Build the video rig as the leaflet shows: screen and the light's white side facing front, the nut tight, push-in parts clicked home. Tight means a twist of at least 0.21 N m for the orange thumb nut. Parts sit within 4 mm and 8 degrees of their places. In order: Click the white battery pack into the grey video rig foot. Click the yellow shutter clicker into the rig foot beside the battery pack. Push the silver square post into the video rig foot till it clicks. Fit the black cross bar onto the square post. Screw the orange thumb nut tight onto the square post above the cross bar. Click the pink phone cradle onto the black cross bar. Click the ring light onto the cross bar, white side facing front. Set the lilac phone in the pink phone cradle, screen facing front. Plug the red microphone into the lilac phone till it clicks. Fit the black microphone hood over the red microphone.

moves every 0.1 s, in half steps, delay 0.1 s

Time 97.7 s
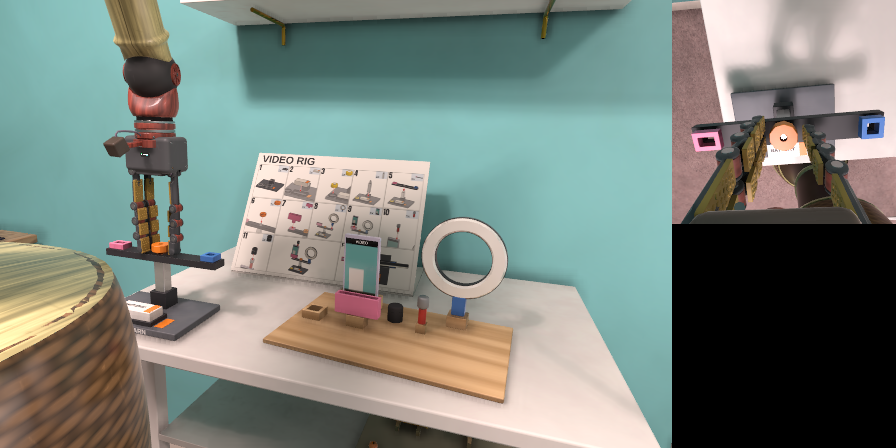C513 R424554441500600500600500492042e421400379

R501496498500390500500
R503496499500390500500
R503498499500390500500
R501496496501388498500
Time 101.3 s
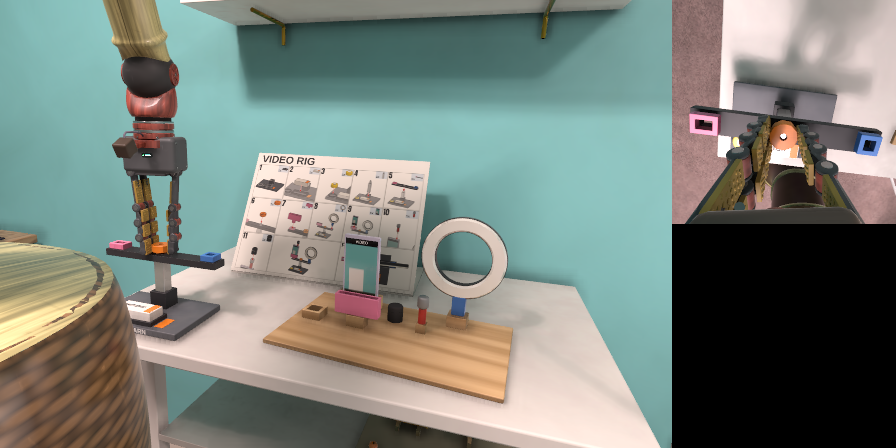C513 R424554440500600499594500467029e421400379

R502496501501610503500
R502496501501608503500
R502496501502608501500
R502496501502610501500
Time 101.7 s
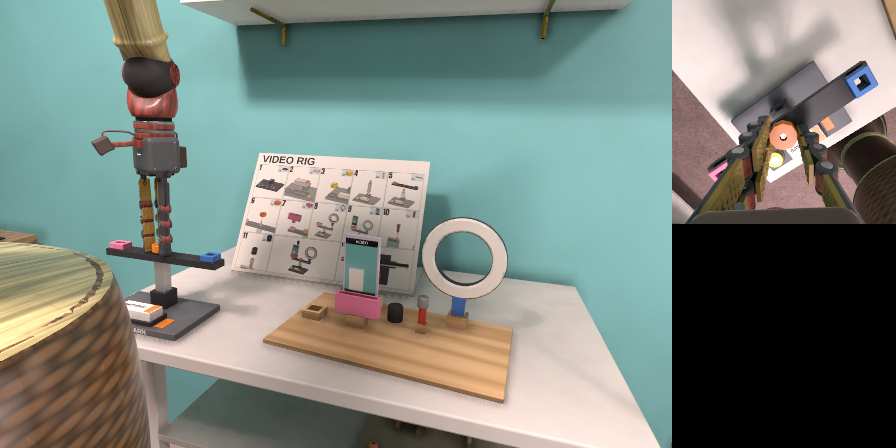C513 R424554440500600499538499407029e421400380

R503496499502610501500
R503496499502604501500
R503496499502584501500
R503496499502564501500
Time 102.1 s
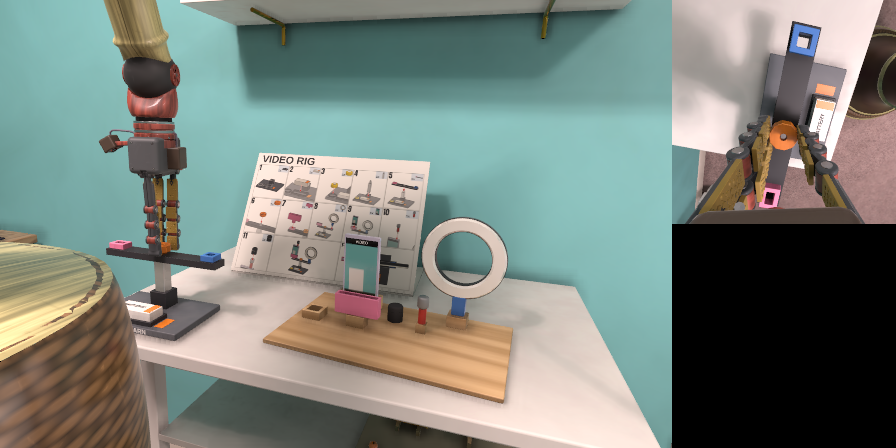C513 R424554441499600499474499404029e421400380

R503496499502554501500
R503496499502552501500
R503496499503550499500
R503496499503550499500
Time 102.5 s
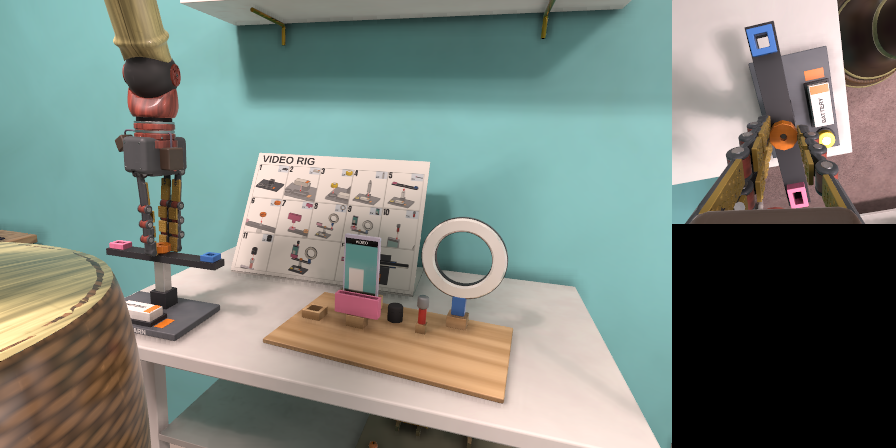C513 R424554441499600499446499416029e421400380

R503496499500552500500
R503496499500548500500
R503496499500532500500
hold
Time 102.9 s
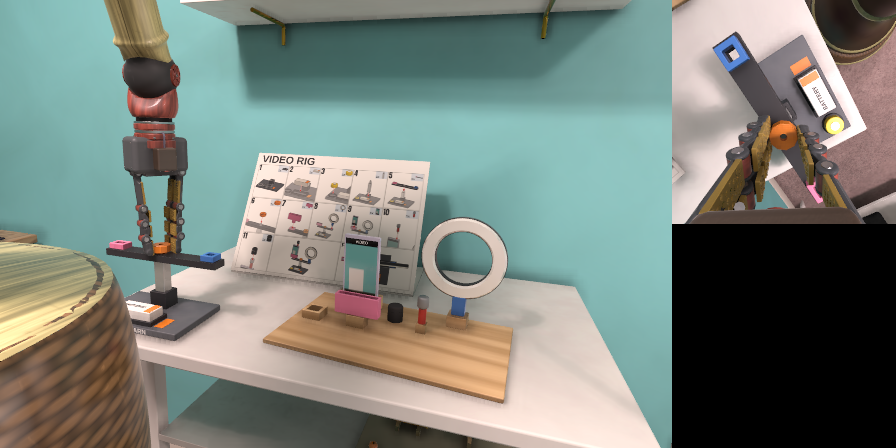C513 R424554441499600499424499435029e421400380

hold
R503496497500502500513
hold
hold
hold
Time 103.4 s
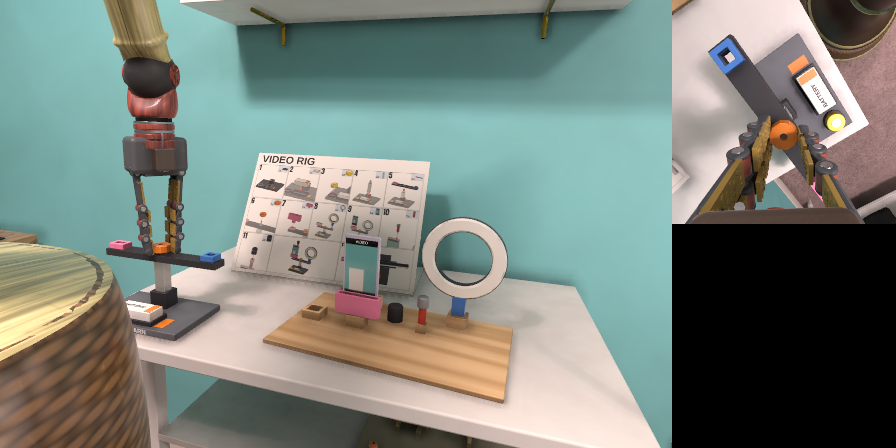C513 R424554441499600500423499437031e421400380

hold
hold
R501496496500498500490
R506484495
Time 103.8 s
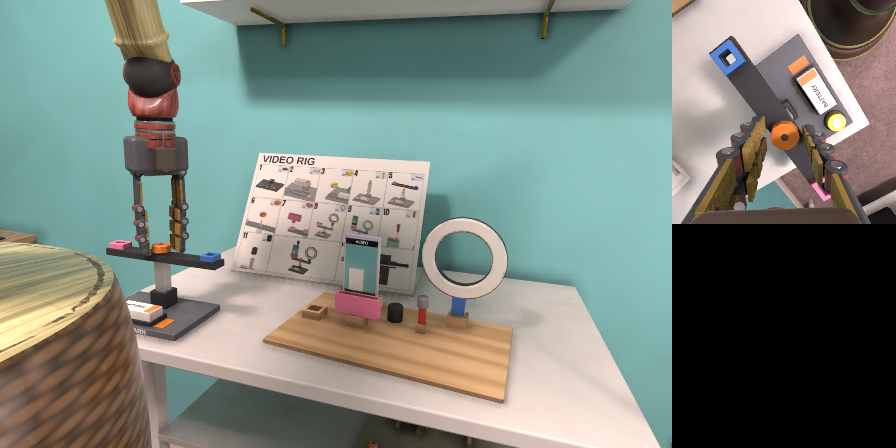C513 R424554441500600499423499437042e421400380

R512462495
R531448495502494501500
R554446489500486500500
R578456486500480500500
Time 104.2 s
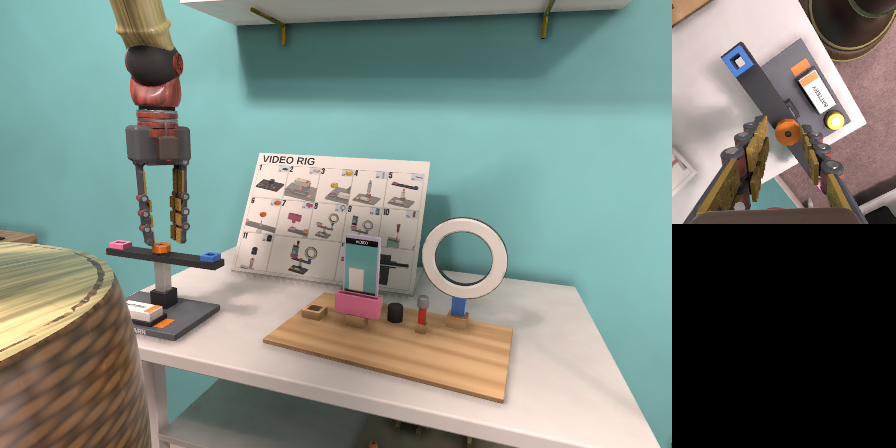C513 R428547440499600500425500434032e424395374

R595470485498478499500
R606490483498478499500
R608504481499476497500
R608514481499476497500
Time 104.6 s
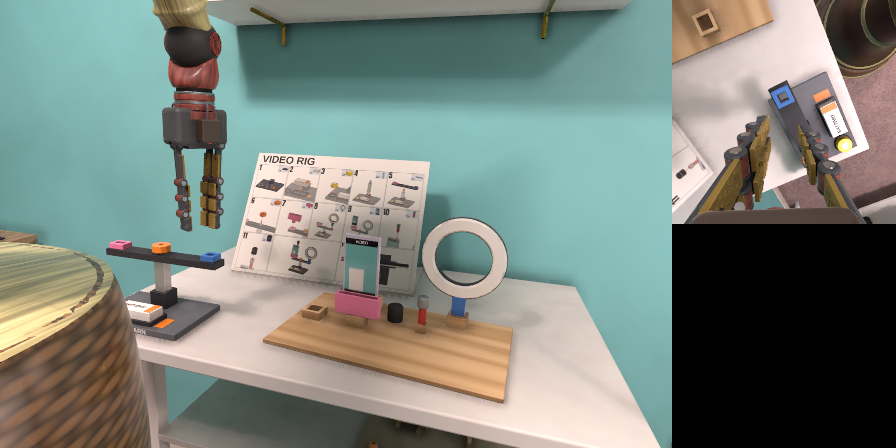C513 R449543438499600500437499422032e432395371

R605522480501476498500
R605528480501476498500
R605530480501476498500
R605530480499478497500
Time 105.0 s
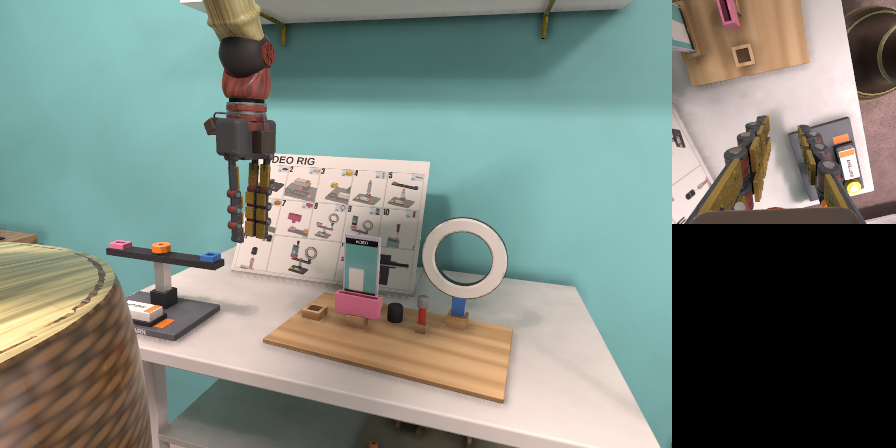C513 R468548435498600500449499414032e443398374

R604532482499482497500
R602534481499488496500
R600536481
R598534480
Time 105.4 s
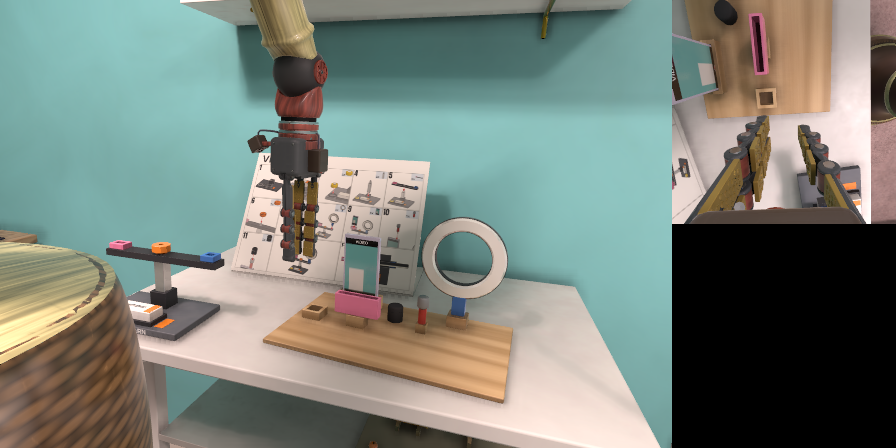C513 R488554432499600499459499409032e455405376

R598534482501500498500
R584532484
R564530489
R538518493
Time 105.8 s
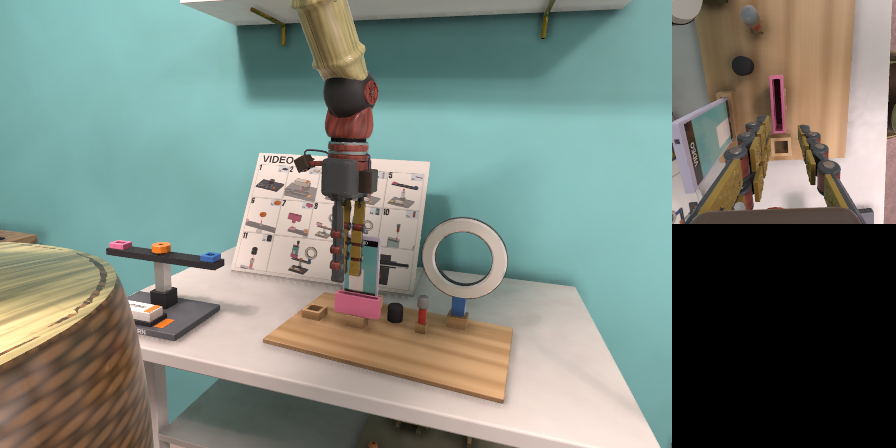C513 R507561429499600500459499409032e466412378

R514506496
hold
hold
R498498499
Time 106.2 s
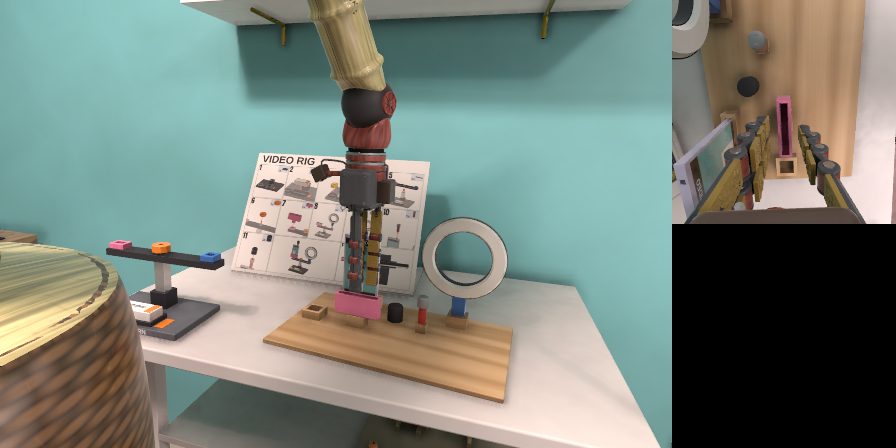C513 R510563429500600500459499409032e467412378

hold
hold
R496498501
hold
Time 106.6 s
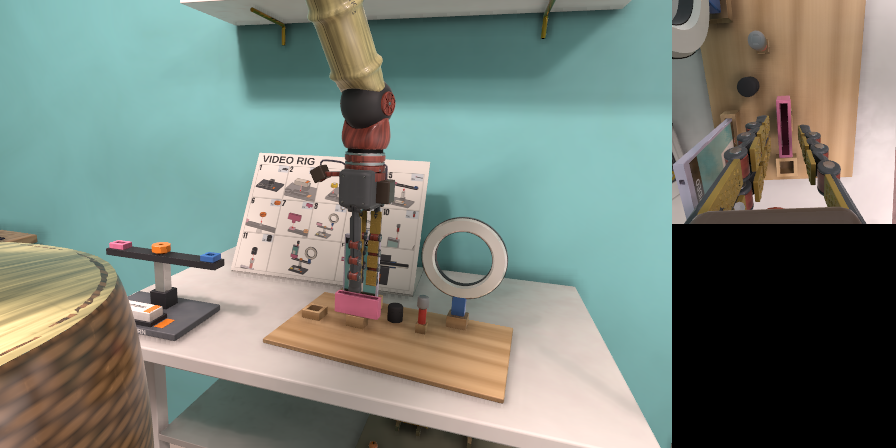C513 R510564429500600500459499409032e467413378

hold
hold
R497518497
R495540496
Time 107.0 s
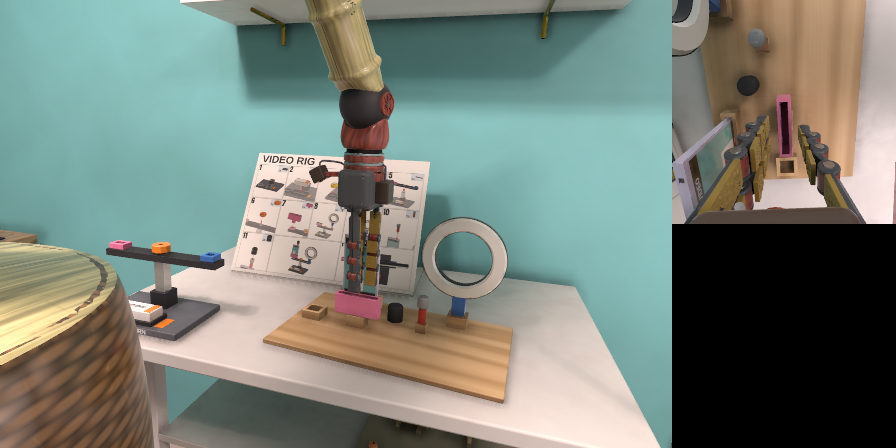C513 R510565429500600500459500409032e467413379

R495548496
R498534499500500500500
R498516499
R497504497
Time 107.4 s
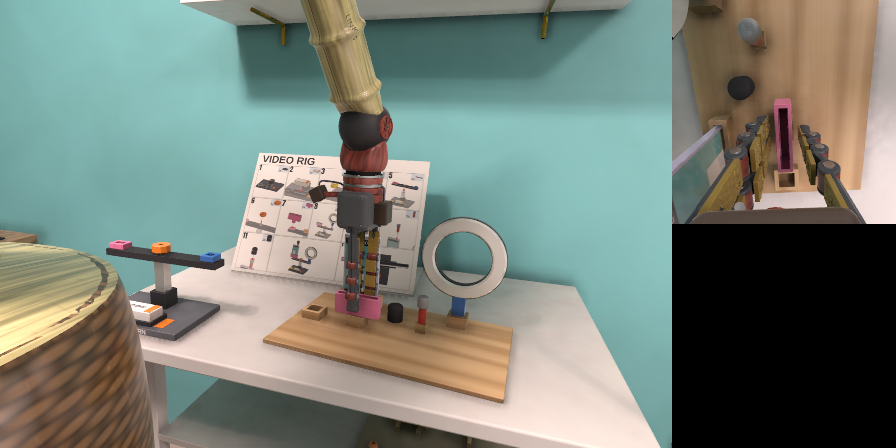C513 R510573429499600499459499409032e470418382

hold
R497496497500500500476
R498496499
hold
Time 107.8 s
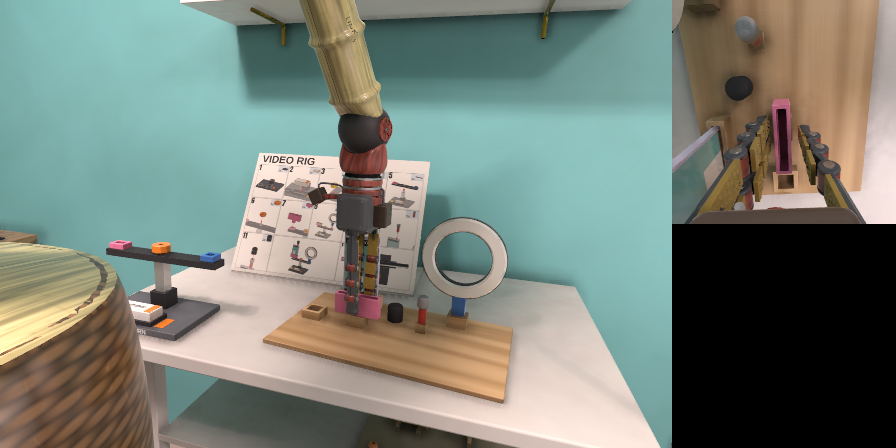C513 R510573429499600499459499409032e470418382

hold
hold
hold
hold
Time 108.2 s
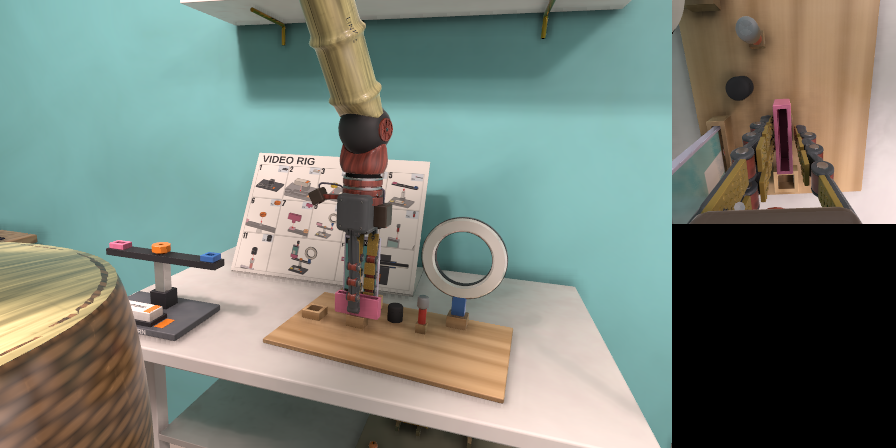C513 R510573429499600499459499409017e470419382

hold
hold
hold
R498494499
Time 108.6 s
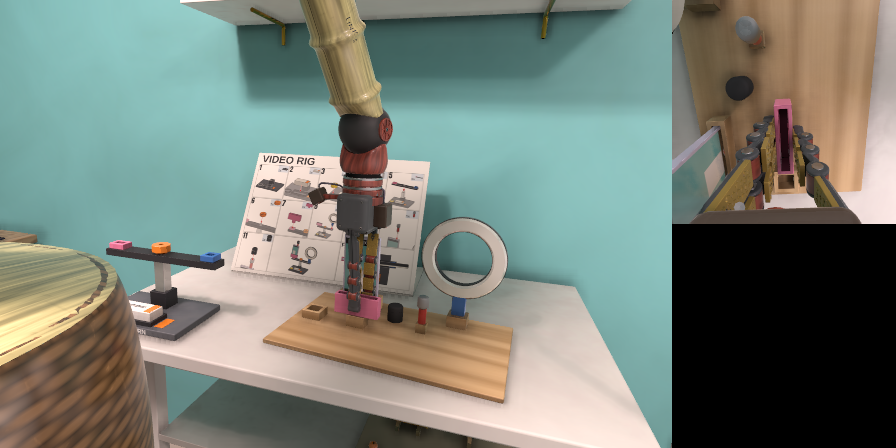C513 R510573429499600499459499409016e470419382

R498480499
R496464499
R485444500
R470432503500498500500
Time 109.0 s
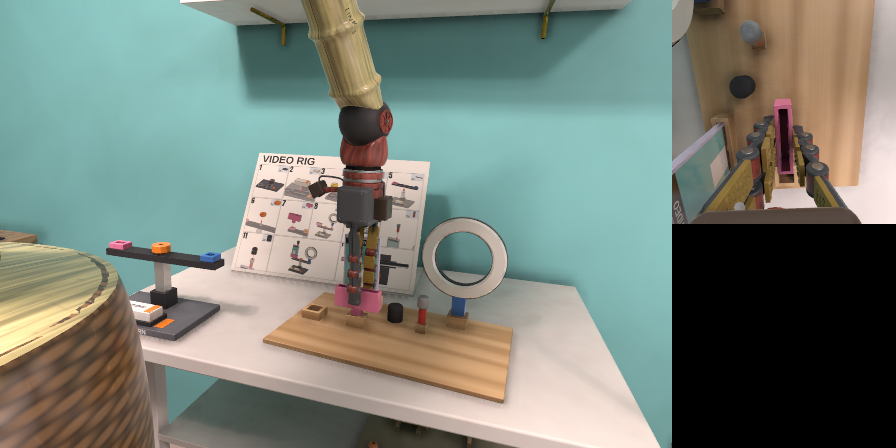C513 R508566429500600500459499409016e468415380

R445426510
R420430515500496500500
R402436518500496500500
R395442520499494502500
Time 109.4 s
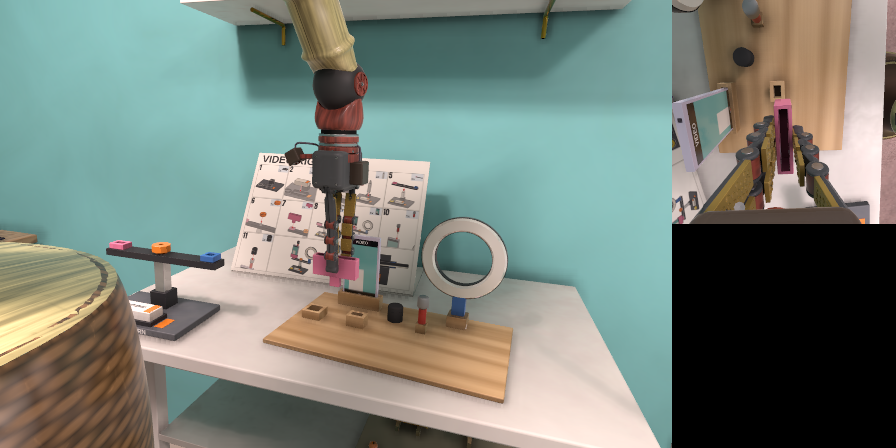C513 R492552432501600500461500408016e456404375

R391450521
R389458520499496502500
R387462519499496502500
R387466521501494503500
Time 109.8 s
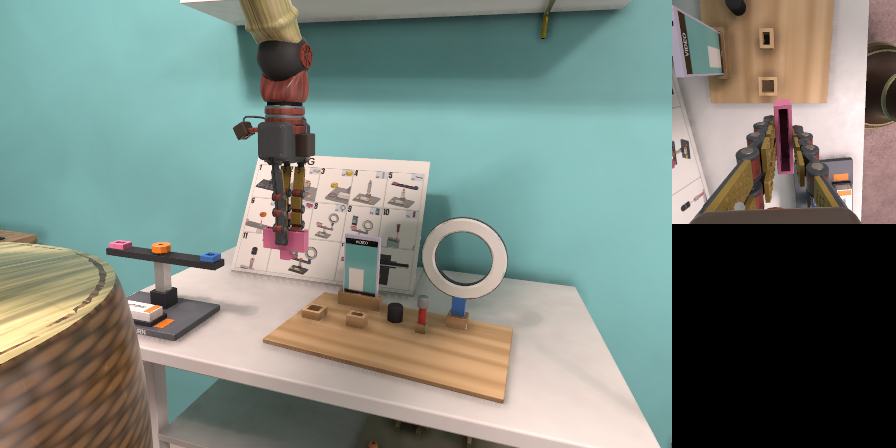C513 R473545435501600499464500407016e442397372

R386468523
R387472521501496504500
R387474521499496504500
R385480521499494502500
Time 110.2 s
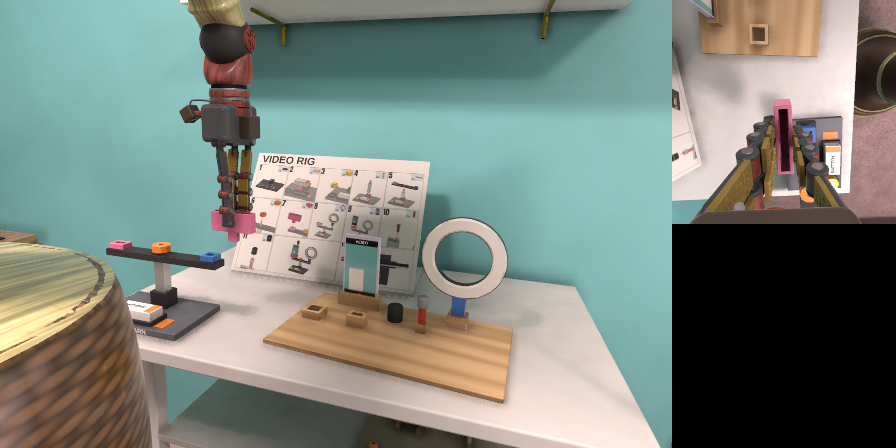C513 R450540439500600499467500406016e432394371

R384484523501496503500
R385490521
R385496521
R385504519
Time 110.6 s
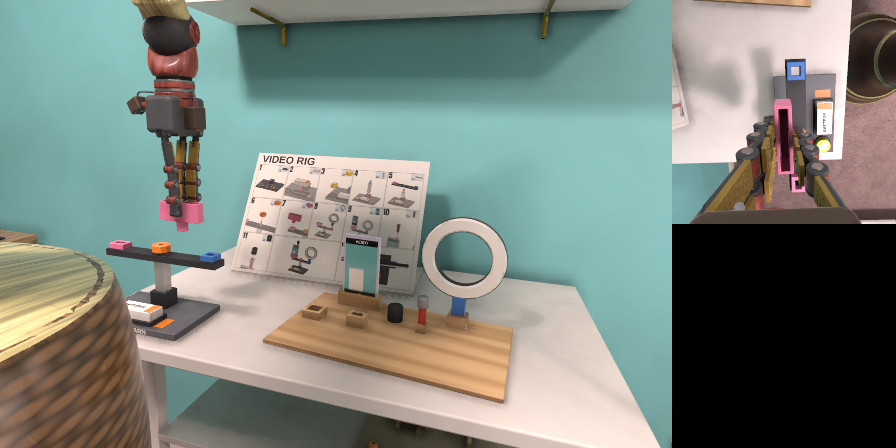C513 R427538444500600500468500405016e422393371

R388510518
R395516515
R417518512
R443516508
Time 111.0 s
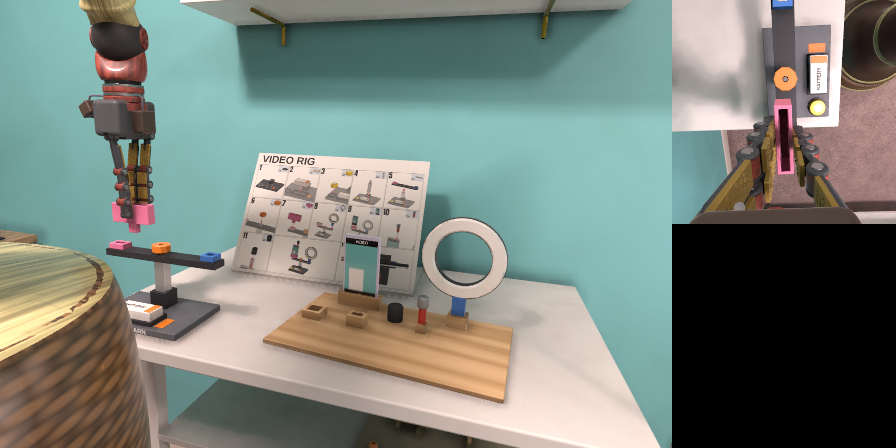C513 R405542447500600500468500405016e413395375

R472510502
R492506500
hold
hold
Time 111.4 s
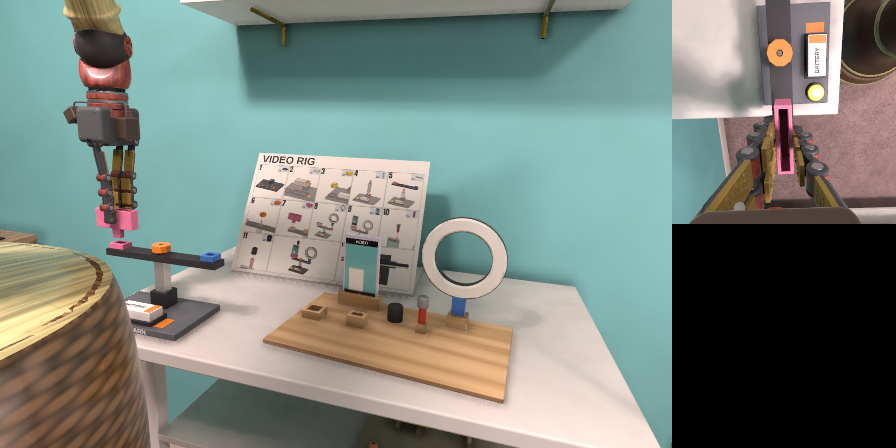C513 R403543448499600500468500405016e412396377

hold
hold
hold
hold
R503496497
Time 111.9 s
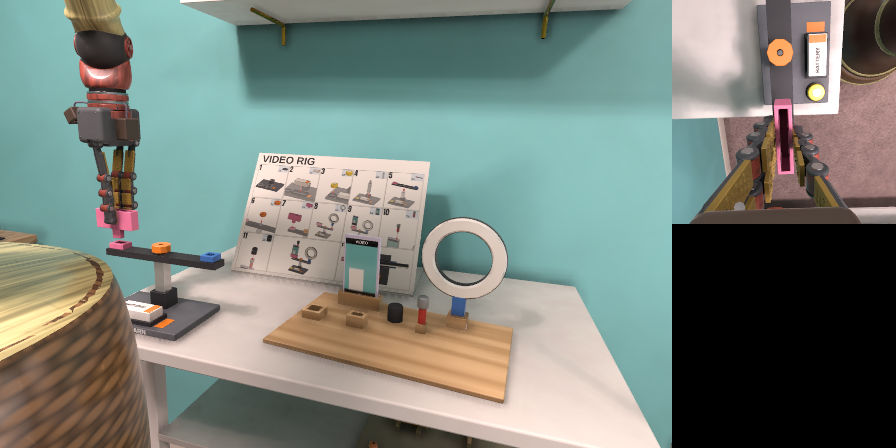C513 R403543448499600500468500405016e412396377

R504496495
hold
hold
hold
R503498499
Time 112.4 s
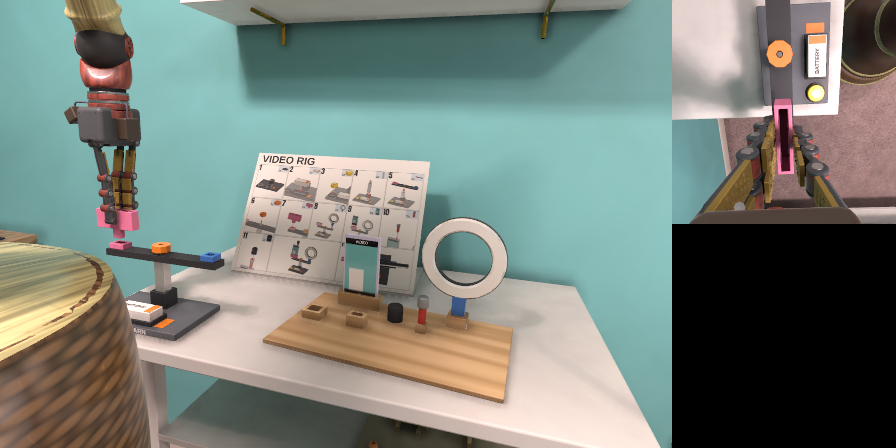C513 R403543447499600500468500405016e412396377

R504500499497500501500
R504502499
R504506499498500499500
R503508499
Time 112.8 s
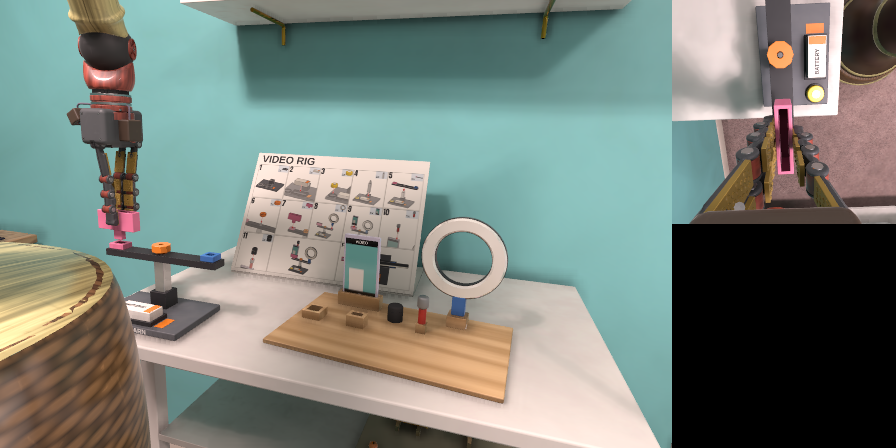C513 R404544448499600498468498405016e412397378

R501508498
R501508498
R501508496
R501512496
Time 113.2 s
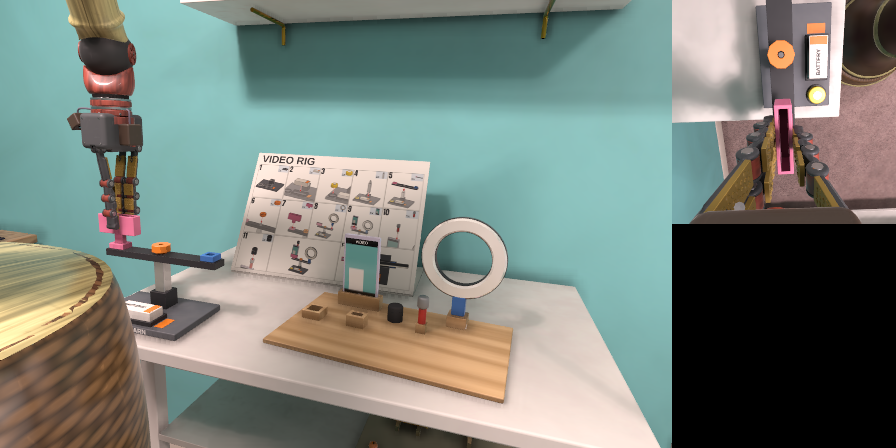C513 R403546448500600498468498405016e412398380

R503510499
R503508499
R501508496
R501510496
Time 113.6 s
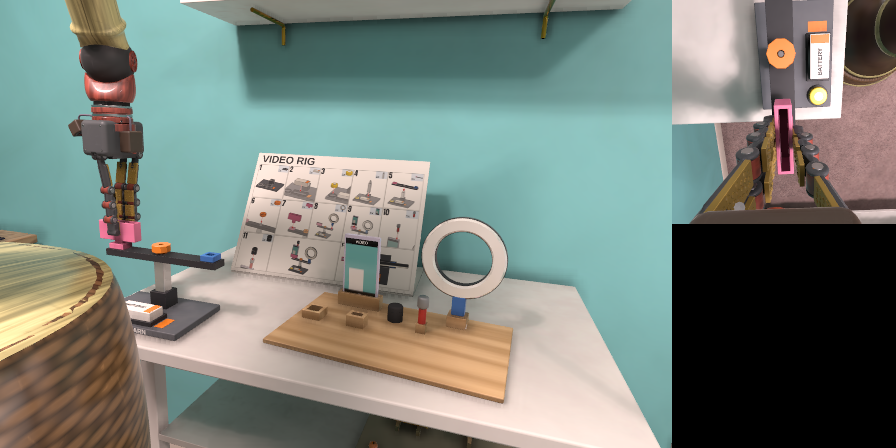C513 R403549448499600498468498405016e412400381

R501510496
R503510497
R503516497
R503520497
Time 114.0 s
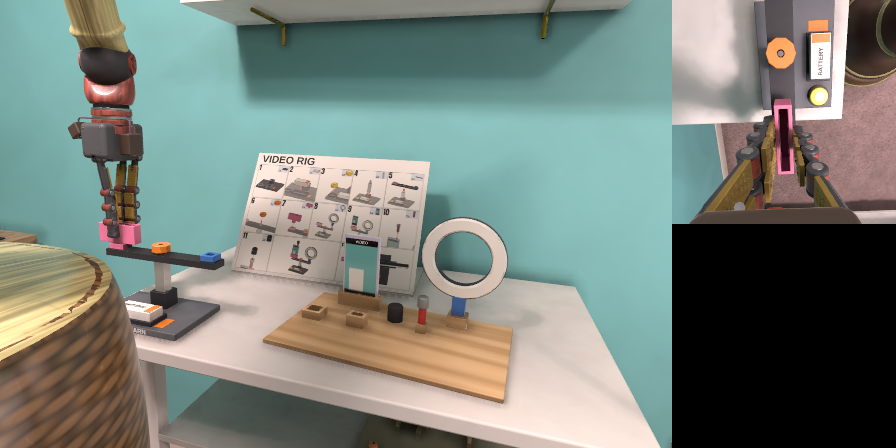C513 R403550448499600498468498405016e412400382

R501524496
R503526497
hold
R503522497
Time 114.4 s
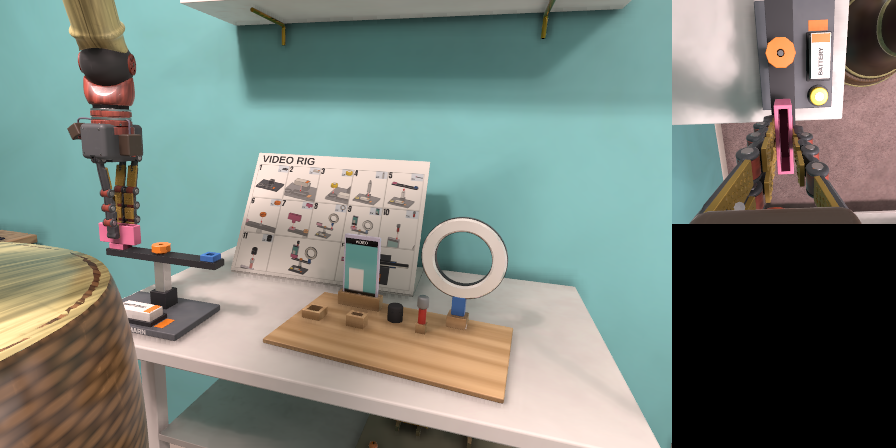C513 R403550448500600498468498405016e411401383

R503518497
R503514497
R503508497
R503504497
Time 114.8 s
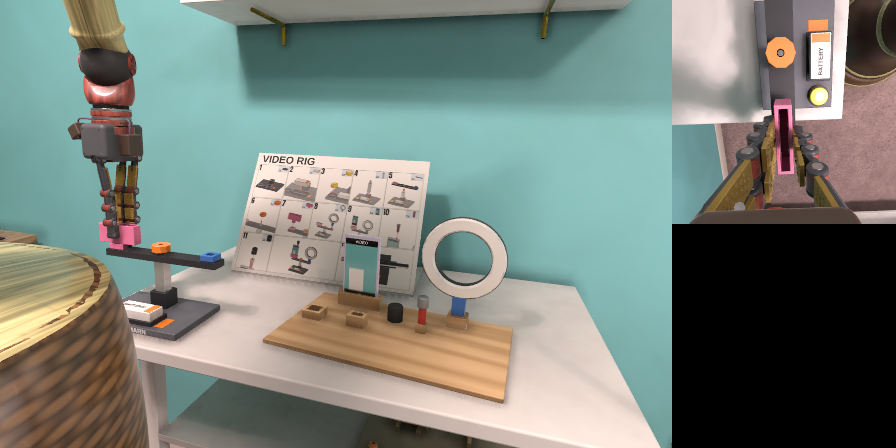C513 R403550448500600498468498405016e412401382

R503498497
R503494497
hold
hold
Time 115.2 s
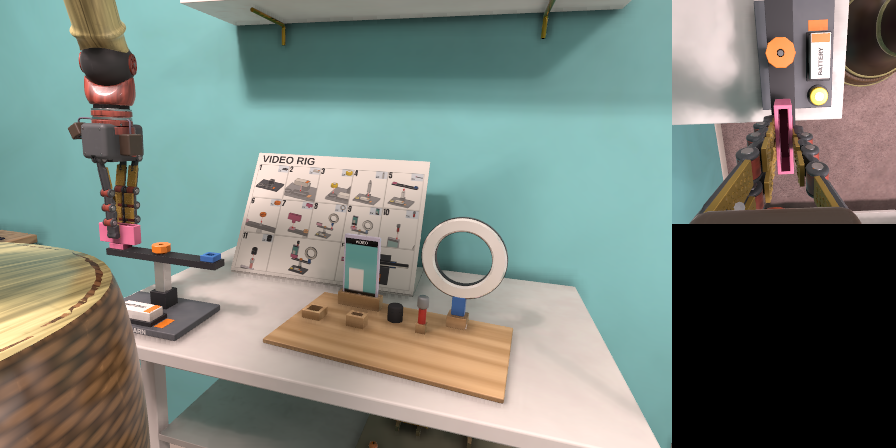C513 R403550448499600498468498405016e412400381

R501496496
hold
hold
hold
R501496496500500500513
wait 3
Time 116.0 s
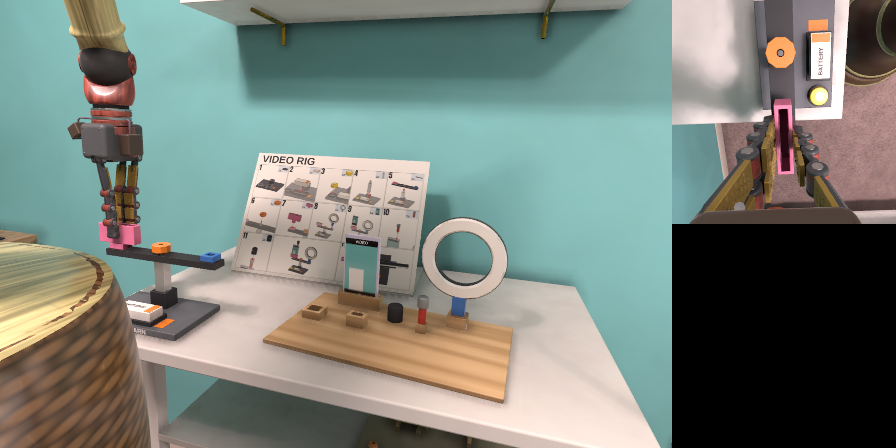C513 R403550448499600499468498405017e412400381

hold
hold
hold
hold
R503488499500500500504
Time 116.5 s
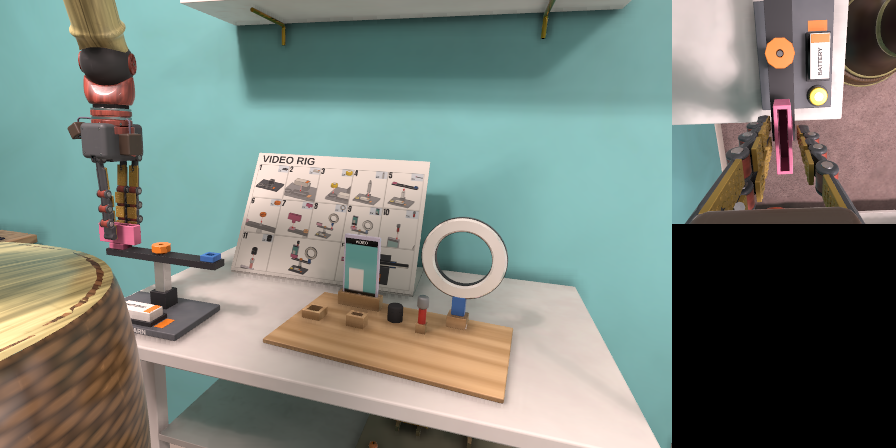C513 R403550448500600498468498405029e412400381

R503458497
R511432497
R531424495
R555434490500502500500
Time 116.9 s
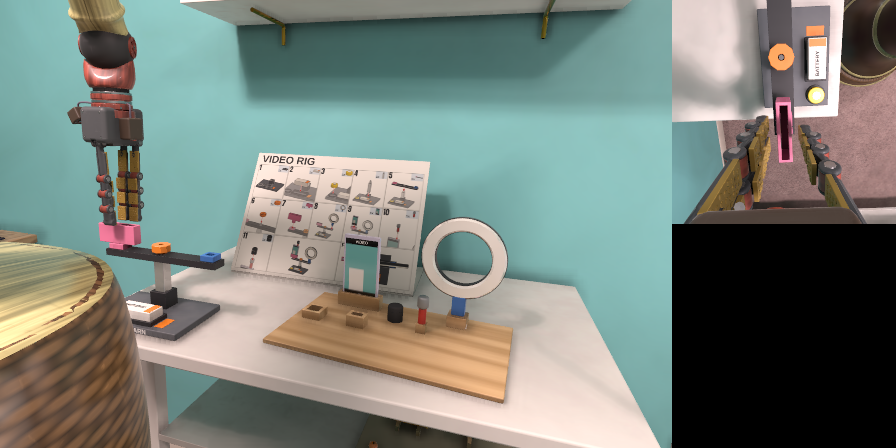C513 R406539447500600499468499405033e413395375

R584446486
R603456486500502500500
R614466485498502499500
R616472484498504499500
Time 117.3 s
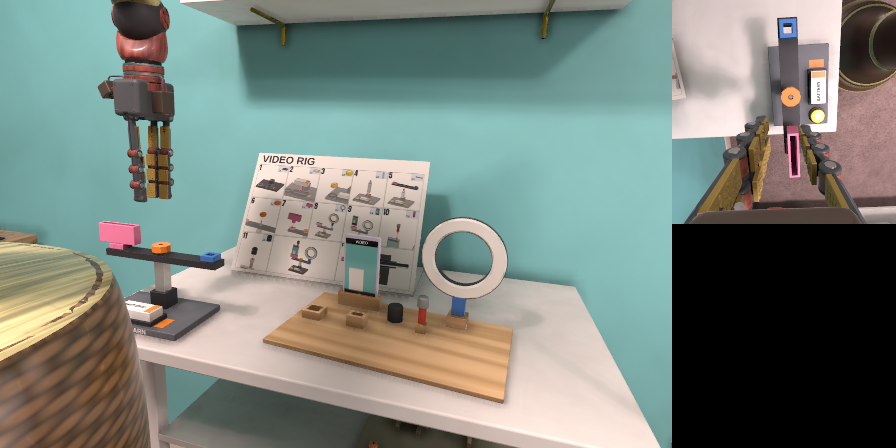C513 R427530445498600499467498406033e421390368

R616478484
R619482482501502498500
R619486482501502496500
R620488485
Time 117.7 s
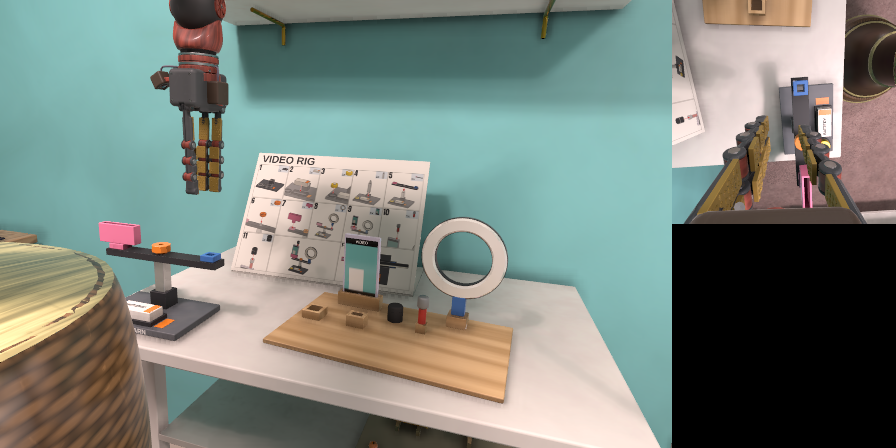C513 R447527443498600499465498406033e429390366

R619492487499502497500
R619496487499504497500
R618500484
R620500485
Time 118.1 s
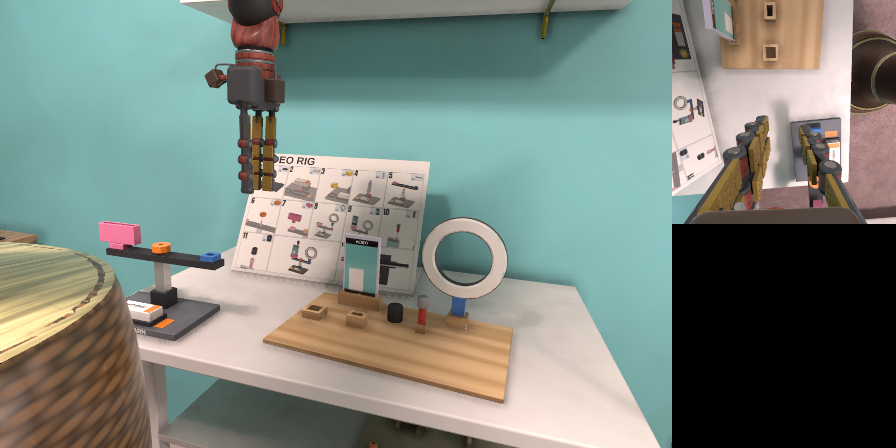C513 R471526441498600499463498407033e438391367

R619502482501502498500
R619500482
R619500482499504497500
R618500484
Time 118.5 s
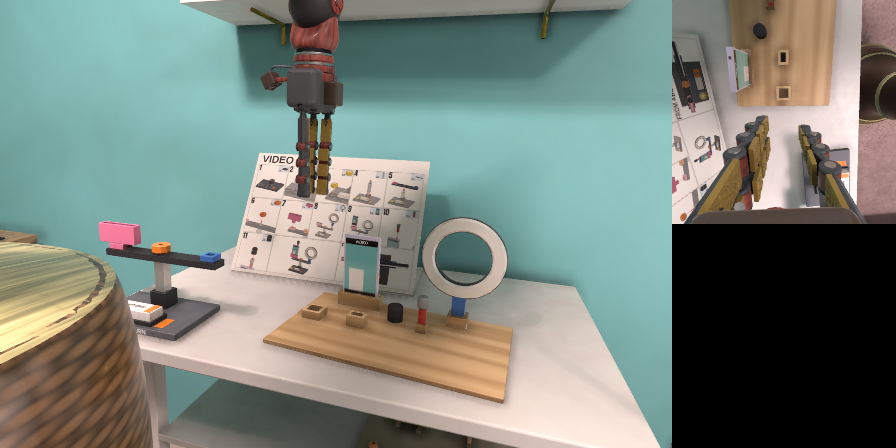C513 R494527438498600499462498408033e449394368

R618502484
R616500484501502496500
R616500484501504496500
R614500483
